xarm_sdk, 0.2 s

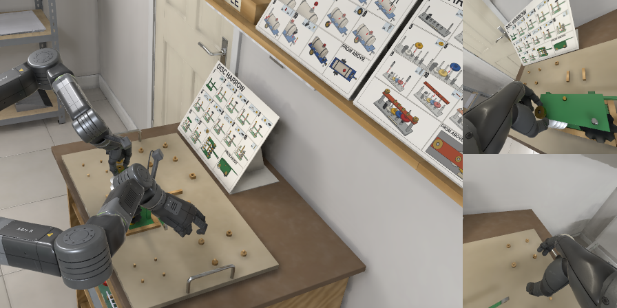R 563 -243 152, 29 30 -91, 71 -71 0, 69, tips 15 5 124, 24 89 125, 6 89 125, -10 41 66, -21 39 60. L 485 47 150, 0 -1 -100, -82 -58 0, 15, tips 15 -26 124, 15 -68 125, 6 -44 74, -10 -40 65, -22 -39 60. Base. Camera 64 -1255 1157, 43 70 -56, 88 -46 9
right.set_servo_cartesian([562.5, -242.9, 151.9, -179.8, -24.5, 44.8])
right.set_gripper_position(611)
right.move_thumb(15.1, 4.7, 124.5)
right.move_index(23.8, 88.7, 125.4)
right.move_middle(6.4, 88.7, 125.0)
right.move_ring(-9.7, 40.5, 65.8)
right.move_little(-21.5, 38.6, 59.9)
left.set_servo_cartesian([484.7, 47.1, 150.2, 179.7, -0.4, -54.9])
left.set_gripper_position(132)
left.move_thumb(15.1, -25.8, 123.8)
left.move_index(15.2, -67.7, 125.3)
left.move_middle(6.2, -43.7, 73.6)
left.move_ring(-10.3, -39.8, 65.4)
left.move_little(-21.5, -39.4, 59.5)
base.move(0.0, 0.0, 0.0)

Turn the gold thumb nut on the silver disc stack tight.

right.set_servo_cartesian([562.1, -243.5, 151.4, -179.7, -24.5, 44.8])
right.set_gripper_position(616)
right.move_thumb(15.3, 4.4, 124.4)
right.move_middle(6.4, 88.5, 125.1)
right.move_ring(-9.7, 40.5, 65.7)
right.move_little(-21.4, 39.0, 59.3)
left.set_servo_cartesian([483.5, 47.7, 151.2, 180.2, 0.2, -48.9])
left.set_gripper_position(110)
left.move_thumb(15.1, -28.8, 124.8)
left.move_index(15.2, -68.7, 125.3)
left.move_middle(6.1, -44.0, 74.1)
left.move_ring(-10.4, -39.8, 65.8)
left.move_little(-21.2, -39.5, 59.8)
base.move(-0.1, 0.0, 0.0)
